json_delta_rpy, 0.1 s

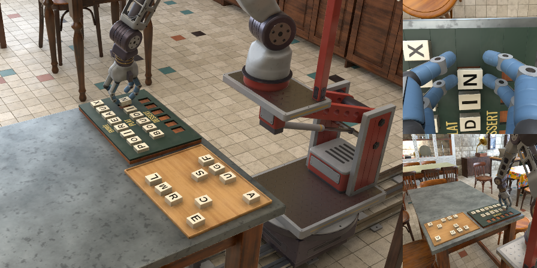R 754 -196 53, -6 -29 -95, -100 1 6, 34, tips 18 -25 146, 18 25 146, -18 26 146, -18 -26 146. Base. Camera 1491 1342 936, -49 -70 -52, -83 55 4

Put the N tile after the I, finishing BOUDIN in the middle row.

{"arm": {"position": {"x": -0.1, "y": -0.3, "z": -2.1}, "grip": 0.28, "middle": {"middle_x": 0.0, "middle_y": -1.6, "middle_z": -0.6}}}
